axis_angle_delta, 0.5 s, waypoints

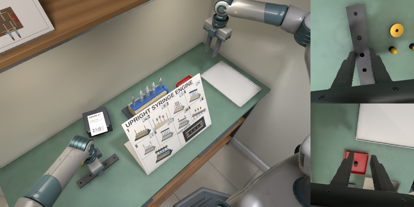R 719 -324 220, 0 0 -100, -98 -18 0, 38. L 515 419 20, 0 0 -100, 98 19 0, 33. Base. Camera 138 333 977, 49 -27 -83, -49 -87 0

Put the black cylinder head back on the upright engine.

right position: 0.0 0.0 0.0; rotation: 0.98 -0.20 0.03 0.1
left position: 1.2 -0.2 8.9; rotation: -0.19 -0.95 0.24 0.2; gripper: 2.4
base: 0.0 0.0 0.0
